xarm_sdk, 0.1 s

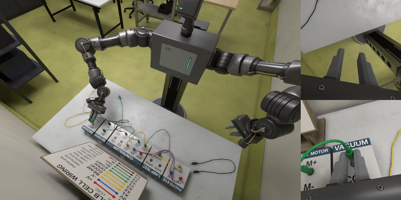R 627 -363 99, 82 -5 -56, -5 -100 0, 13. L 407 396 334, -19 -21 -96, -50 -82 28, 26. Base. Camera 787 137 946, -49 -22 -84, -45 89 3
right.set_servo_cartesian([627.3, -362.9, 98.7, 179.8, -55.7, -2.9])
right.set_gripper_position(97)
left.set_servo_cartesian([407.3, 396.0, 334.4, 163.9, 3.2, -32.0])
left.set_gripper_position(197)
base.move(0.0, 0.0, 0.0)

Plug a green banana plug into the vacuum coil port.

right.set_servo_cartesian([626.7, -362.3, 95.6, 180.3, -55.3, -3.4])
right.set_gripper_position(0)
left.set_servo_cartesian([407.3, 396.1, 334.3, 163.9, 3.2, -32.0])
